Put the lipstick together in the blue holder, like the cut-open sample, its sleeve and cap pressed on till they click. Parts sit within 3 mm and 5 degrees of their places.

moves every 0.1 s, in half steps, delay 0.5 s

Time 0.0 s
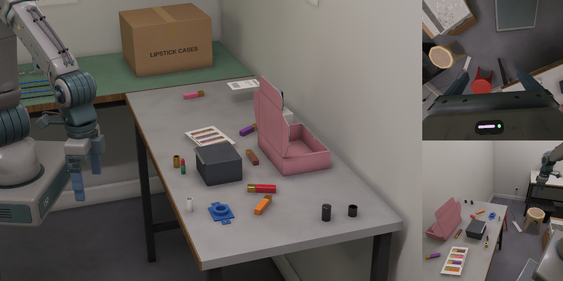C526 R427680566500600500513500599110e374582625

hold
B505500500
B516500500
B532500500
B546500500
B555500500
B558500500
B556500500
B548500500
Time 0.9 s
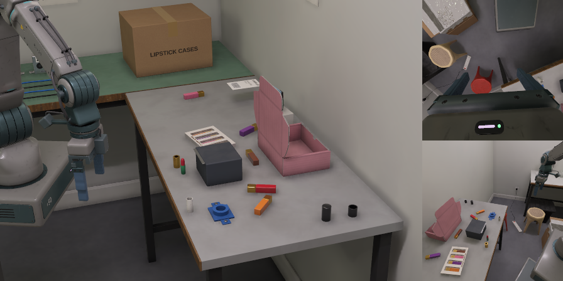C526 R430680565501600500513500599110e376582624

B536500500
B521500500
hold
hold
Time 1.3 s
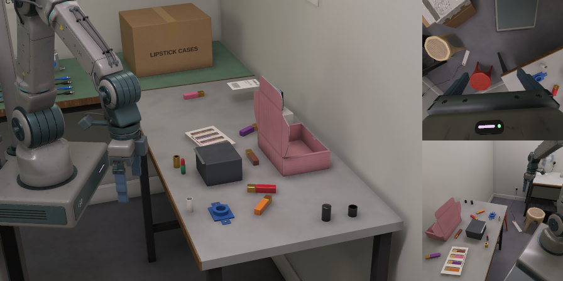C526 R454680562500600500513500599110e398582621

hold
hold
hold
hold
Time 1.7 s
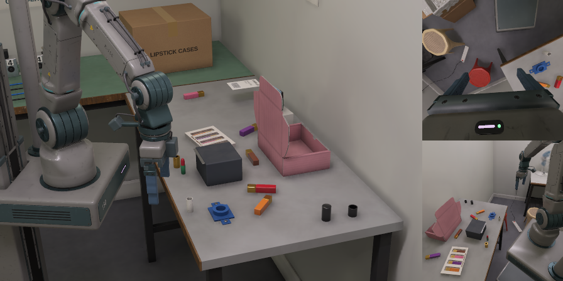C526 R468680561500600500513500599110e414582619

R509502505500500500460
R523506512499500498460
R544514519498500496460
R563520528500500496470
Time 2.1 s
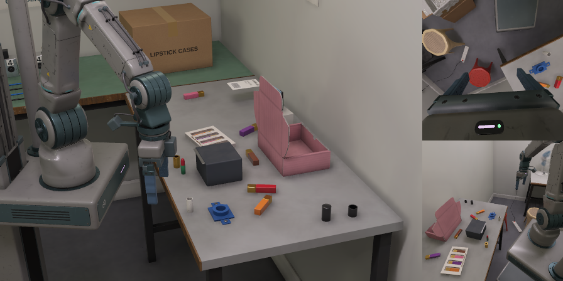C526 R467680561500600500513500599110e414582619

R583526537499500494500
R593528541499500494500
R597528544499500494500
R600530545498500492500
R598530546498500492500
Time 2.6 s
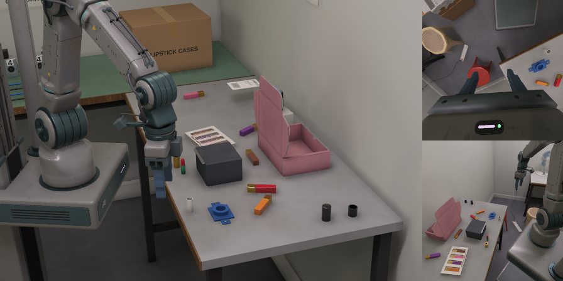C526 R471681563502600499513501599065e415582619

R597528544498500492500
R599528543498500492500
R597530544498500492500
R597530544498500492500
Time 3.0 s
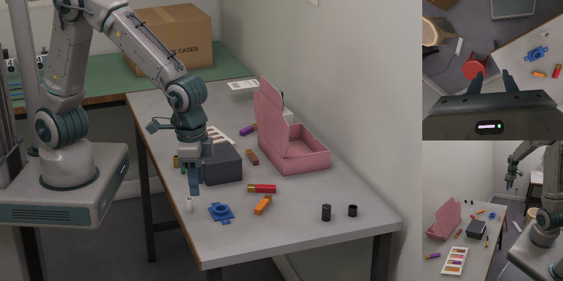C526 R490687571505600499513500599044e424585616

R597528544500500491500
R600528545500500491500
R599530543498500492500
R597530544498500492500
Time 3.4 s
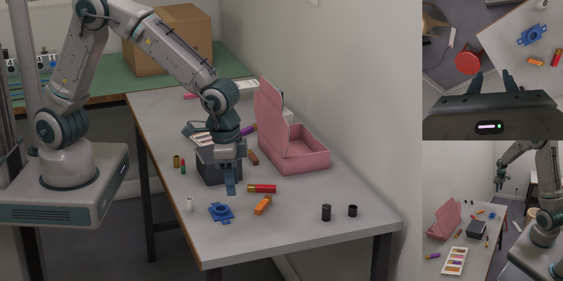C526 R511694581511599498514500599044e436590615

R597528544498500492500
R598528546498500492500
R598530546498500492500
R597530544498498492500
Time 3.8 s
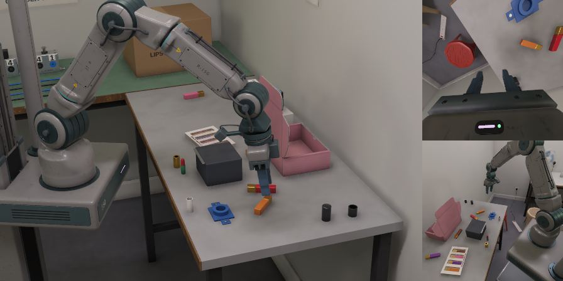C526 R532700591516599498514500599044e449598615

R596528542498498492500
R593530541498500492500
R587532537498500492500
R572534529499500494500
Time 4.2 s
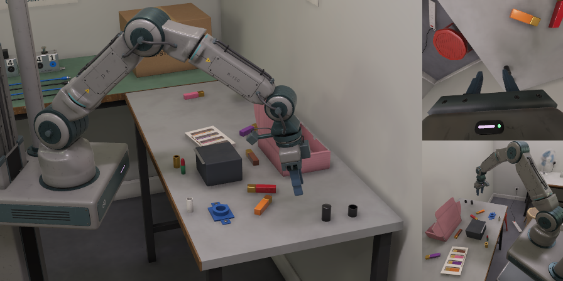C526 R552706600521598497514500599044e463609618

R553532520500500496500
R531526510
R515518504
R506510499
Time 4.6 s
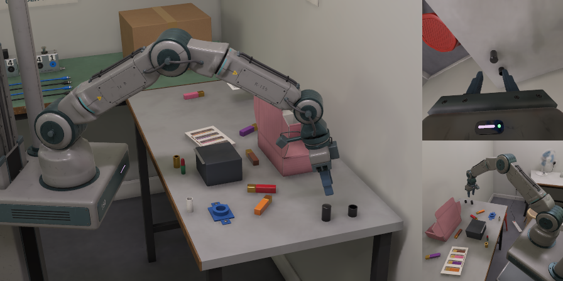C526 R572712610526597496513500599044e476624623

hold
hold
hold
hold
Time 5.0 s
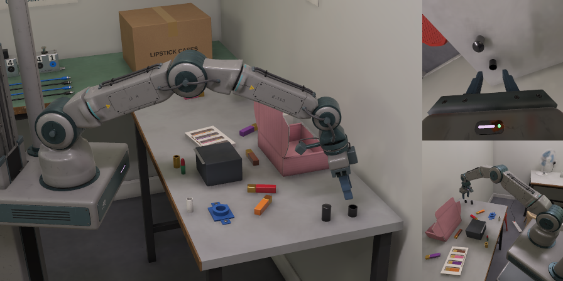C526 R584719615529596496513500599044e483637626

R502506499
R502514499
R506526499
R508536498
R511538499
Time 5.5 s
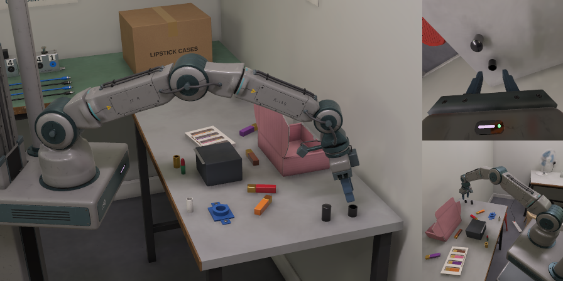C526 R585721615529596496513500599044e484639626

R510530498
R506520499
R504512498
hold
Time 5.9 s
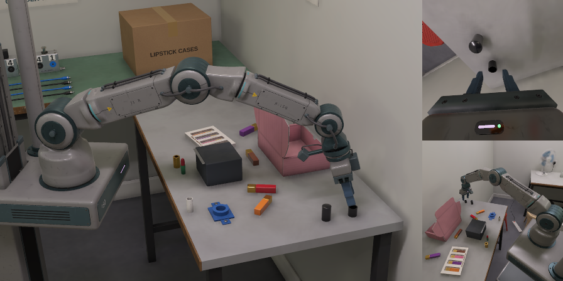C526 R586724614529596496513500599044e485641626

R500502500
R500502500499500498475
hold
R500500500500500500500
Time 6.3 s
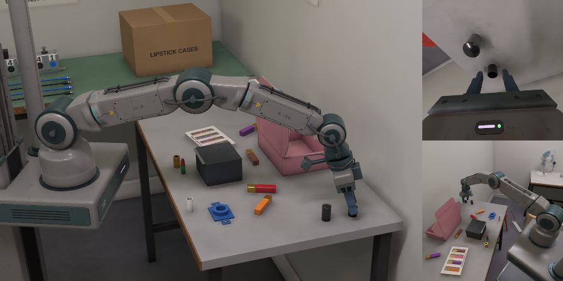C526 R588730614529596496513500599044e487647626

hold
hold
R500498500500500500495
hold
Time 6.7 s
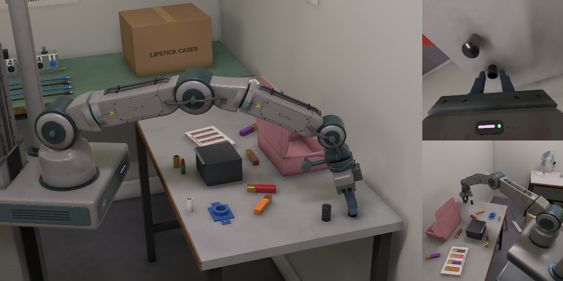C526 R588731614530595496513500599024e487648626

hold
R500500500
R500498500
R496490500
R489478501
R477458502
R462444504
R439438506
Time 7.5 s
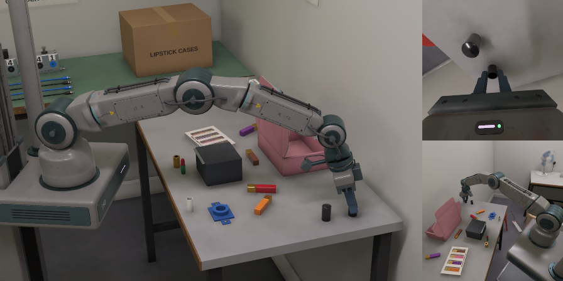C526 R588731614529596496513500599024e487648626

R417444507
R402458507
R396472508
R392486510
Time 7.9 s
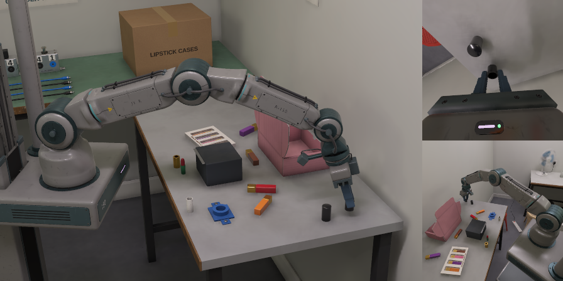C526 R585725615530595496513500599024e485642626

R390496510
R391504508
R391508508
R391510508
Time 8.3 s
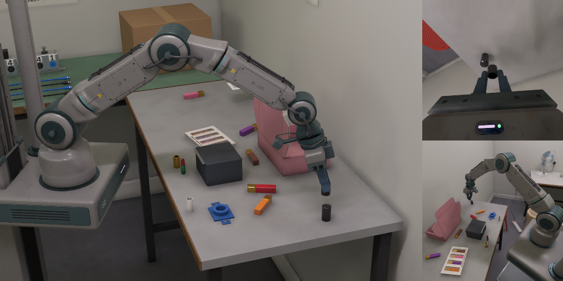C526 R567714616530595496513500599024e474619626

R392510510
R392512510
R394512509
R398514507
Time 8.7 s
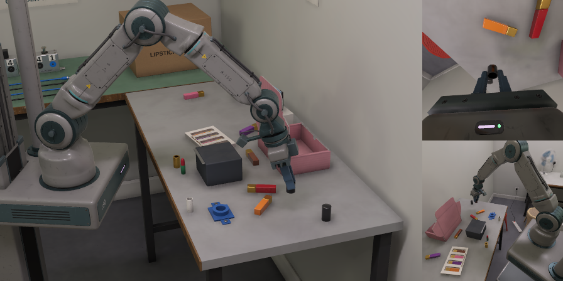C526 R544713618530595496513500599024e460604627

R407516507
R424522506
R445524505
R468524502
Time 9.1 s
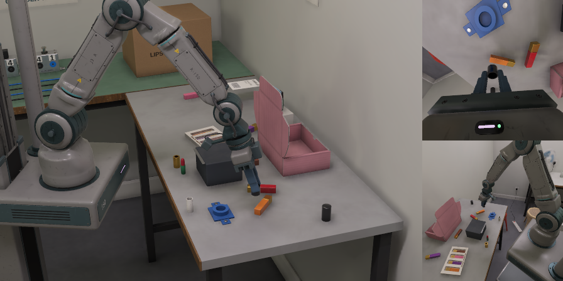C526 R522716619530595496513500599024e448594629

R485520500
hold
hold
hold
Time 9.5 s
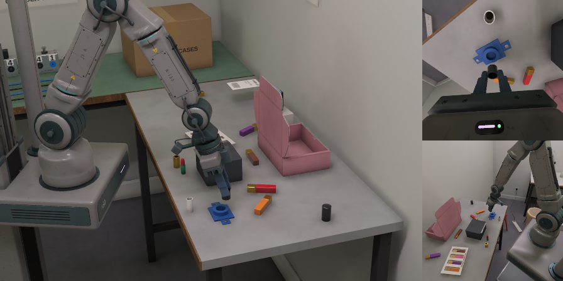C526 R503720621530595496513500599024e440589629

R502500499
R502506499
R503510501
R503512501
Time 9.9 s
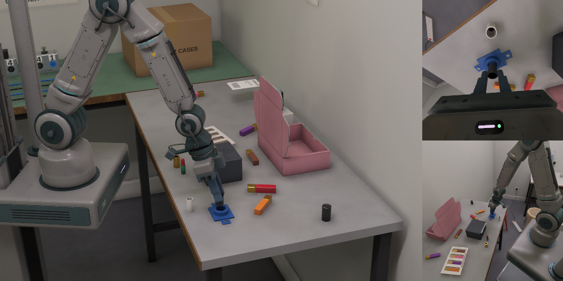C526 R500723621529596496513500599024e441590629

R502510499
R500510500
R500512500
R500512500
R500510500
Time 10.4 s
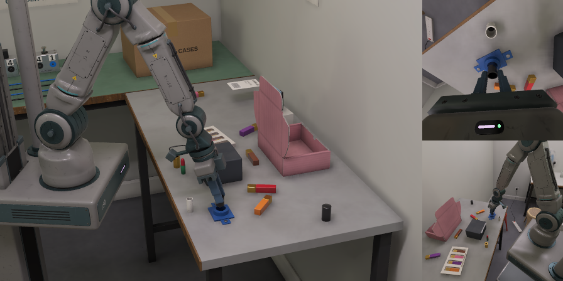C526 R501724621529596496513500599024e442590629

R500508500
R500508500
R500506500
R500504500
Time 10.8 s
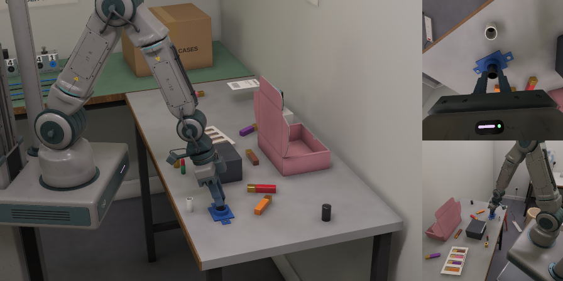C526 R501727621529596496513500599024e444592629

R500504500
R500504500
R500504500
R500504500
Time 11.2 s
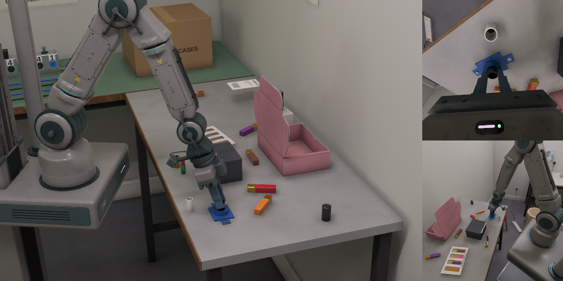C526 R501729621529596496513500599024e446593629

R500504500
R500506500
R500500500
hold
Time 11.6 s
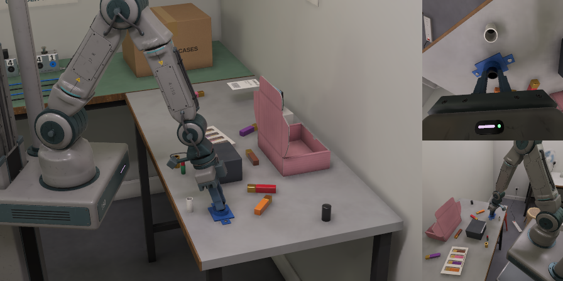C526 R501729621529596496513500599024e447593629

hold
hold
hold
hold
R500500500500500500514
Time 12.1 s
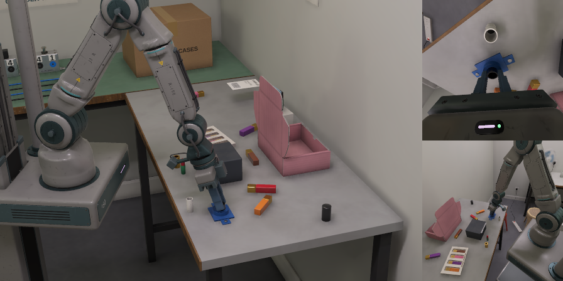C526 R501730621529595496513500599024e447593629

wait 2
R496494500
R492482502
R479470503501500506500
R461462507503500516500
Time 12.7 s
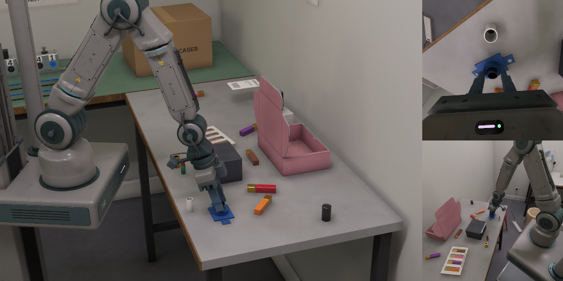C526 R501730621529596496513500599038e447593629

R441460511505500526500
R427464514506500532500
R427476514503500531500
R437492511504500527500
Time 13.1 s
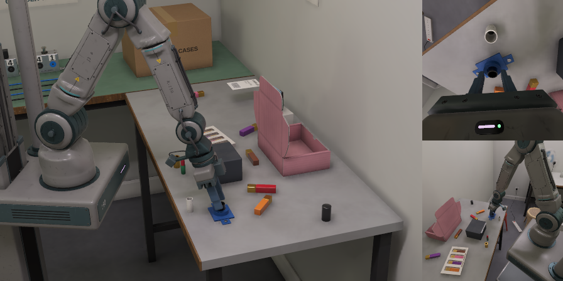C526 R500727621529596496513500599038e445592629

R458506508504500518500
R477514504
R492514502
hold
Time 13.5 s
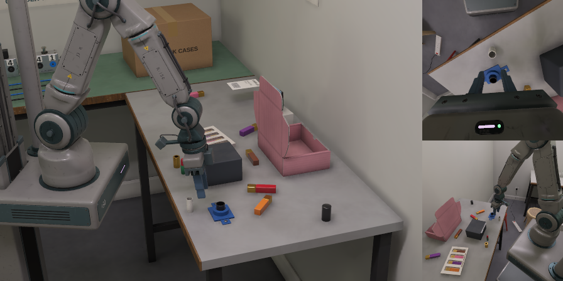C526 R487719623510599499513500599038e435587630

hold
hold
R500508500
R501518502
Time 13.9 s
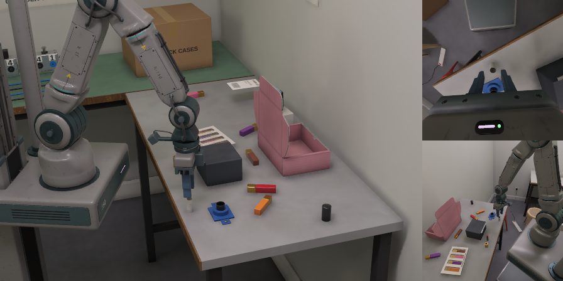C526 R479721625500600501513499599038e434586630

R501528502
R500532500
R500528500
R500518500
hold
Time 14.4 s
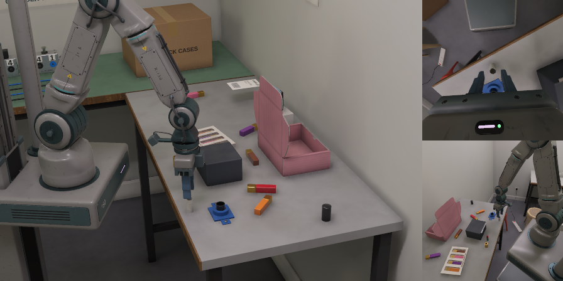C526 R479722625500600501513499599038e435587630

R500502500
R500500500498500501476
hold
R500500500
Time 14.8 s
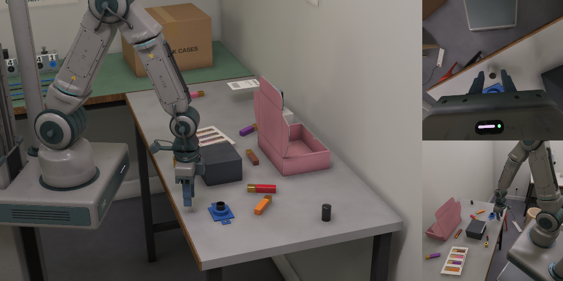C526 R479728625500600501513499599038e441590629

hold
hold
hold
hold
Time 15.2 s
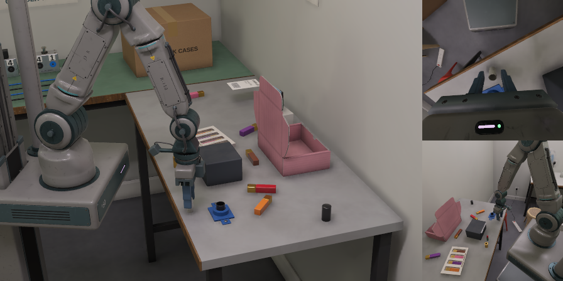C526 R479729625500600500513500599038e442590629

R500500500500500500495
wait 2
R500490500
R504478498
R522462495
R544452491
R565448488
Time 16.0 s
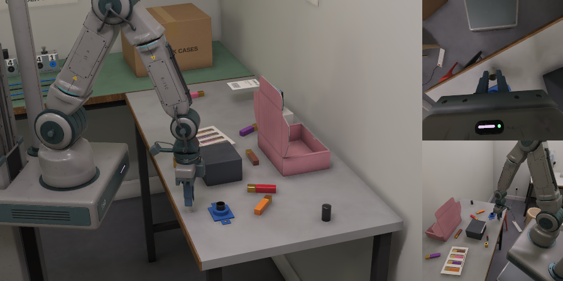C526 R479729625500600500513500599017e442590629

R573454486
R569470486
R559486489
R536500492
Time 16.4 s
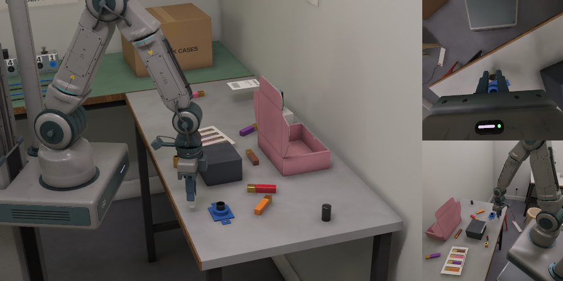C526 R482723624500600500513500599017e439589630

R516510497
R504510500
hold
hold
